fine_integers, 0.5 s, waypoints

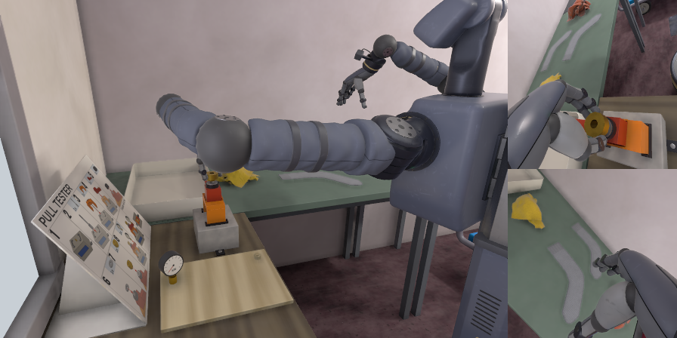R 500 -169 365, 0 0 -100, 100 0 0, 96, tips 15 -12 123, 21 106 124, 4 106 125, -13 107 122, -28 104 102. L 476 426 212, 0 0 -100, -31 95 0, 31, tips 15 -23 124, 24 -69 126, 6 -69 125, -10 -43 56, -22 -42 51. Base. Camera -293 768 505, 80 -51 -32, -54 -84 -1
50010,-16890,36506,22234,22193,-14,9600,1495,-1202,12307,2111,10564,12424,395,10632,12533,-1254,10668,12163,-2814,10435,10223,47620,42580,21159,4920,-31013,45,3132,1476,-2275,12441,2358,-6927,12558,561,-6887,12545,-1003,-4298,5583,-2189,-4179,5061,0,0,0

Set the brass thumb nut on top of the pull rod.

49929,-16972,36528,22229,22200,-31,9600,1493,-1201,12307,2113,10563,12425,394,10632,12533,-1255,10666,12163,-2815,10435,10224,47616,42608,21263,-9566,-29948,-42,1693,1456,-3360,12235,2295,-6349,12431,645,-6409,12414,-1016,-4323,5572,-2116,-4101,5127,-1,0,4
